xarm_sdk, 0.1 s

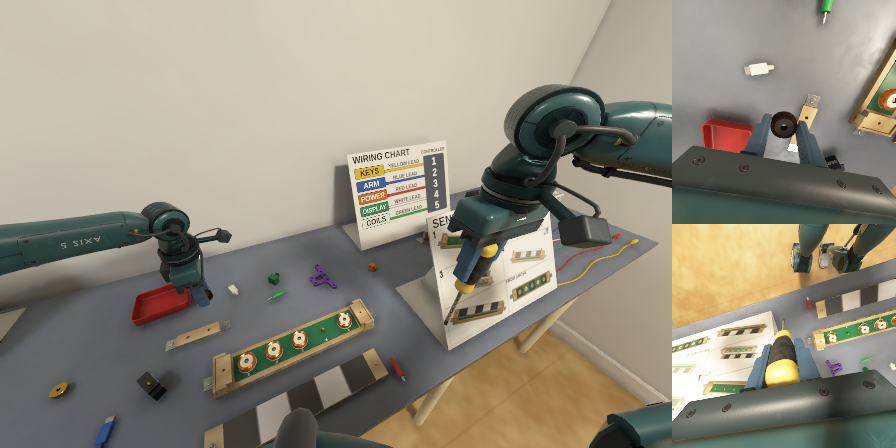R 330 -252 266, 1 1 -100, -23 97 1, 29. L 501 253 78, 0 0 -100, -94 -33 0, 35. Base. Head -8 34. Camera 117 -12 516, 82 -11 -56, -14 -99 0
right.set_servo_cartesian([330.4, -251.8, 265.8, 179.6, 0.7, -166.9])
right.set_gripper_position(223)
left.set_servo_cartesian([501.4, 252.7, 77.6, 179.8, -0.1, -70.5])
left.set_gripper_position(269)
base.move(0.0, 0.0, 0.0)
head.move(-7.9, 34.4)

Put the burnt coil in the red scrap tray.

right.set_servo_cartesian([330.3, -251.9, 265.8, 179.6, 0.7, -166.9])
right.set_gripper_position(0)
left.set_servo_cartesian([520.4, 309.6, 75.7, 180.0, 0.4, -69.7])
left.set_gripper_position(193)
base.move(0.0, 0.1, 0.0)
head.move(-7.8, 34.3)
